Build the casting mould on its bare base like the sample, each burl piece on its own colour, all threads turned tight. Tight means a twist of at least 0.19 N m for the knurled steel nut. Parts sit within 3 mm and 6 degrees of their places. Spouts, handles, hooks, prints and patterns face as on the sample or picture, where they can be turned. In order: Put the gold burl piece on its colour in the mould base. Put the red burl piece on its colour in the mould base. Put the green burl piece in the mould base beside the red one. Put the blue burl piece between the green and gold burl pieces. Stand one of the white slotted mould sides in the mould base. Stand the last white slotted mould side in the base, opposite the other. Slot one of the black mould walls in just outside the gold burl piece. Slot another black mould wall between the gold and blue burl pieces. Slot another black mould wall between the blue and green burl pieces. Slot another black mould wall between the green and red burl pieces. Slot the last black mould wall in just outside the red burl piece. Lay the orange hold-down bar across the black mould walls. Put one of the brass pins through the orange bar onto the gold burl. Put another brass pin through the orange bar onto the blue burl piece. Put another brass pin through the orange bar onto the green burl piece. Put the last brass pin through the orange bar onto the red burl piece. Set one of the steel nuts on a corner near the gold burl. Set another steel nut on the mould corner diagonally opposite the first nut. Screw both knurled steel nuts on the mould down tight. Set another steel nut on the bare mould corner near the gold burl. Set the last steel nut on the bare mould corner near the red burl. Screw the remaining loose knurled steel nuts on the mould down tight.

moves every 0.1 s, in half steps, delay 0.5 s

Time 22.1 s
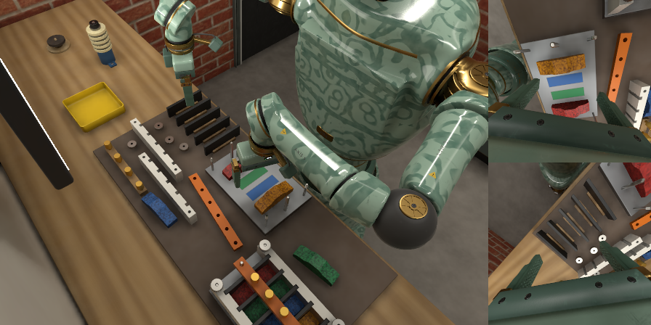C555 R467663422500600499517499402110e465607495 L517678357499600500403499476110e568622306

L563498404498558499500
L553510416498550499500
L539534439498538499500
L524544463498524499500
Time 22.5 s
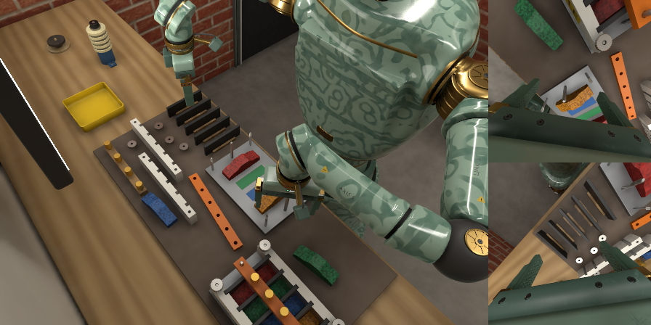C555 R467663422500600499517499402110e465607495 L530677337499600500402499519110e589626295

L510538485
L503524497
L500510503
hold
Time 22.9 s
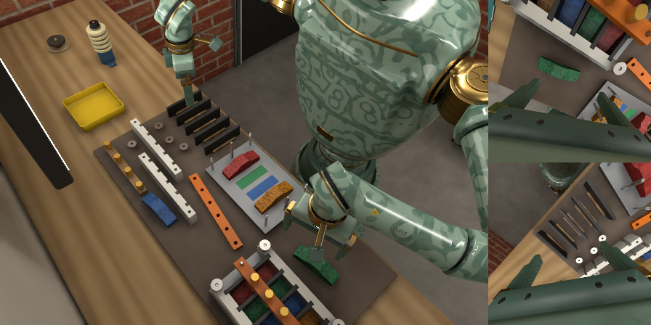C555 R468663422500600499517499402110e465607495 L543677318500600501418499557110e610630292

hold
hold
L500510500
L500522500
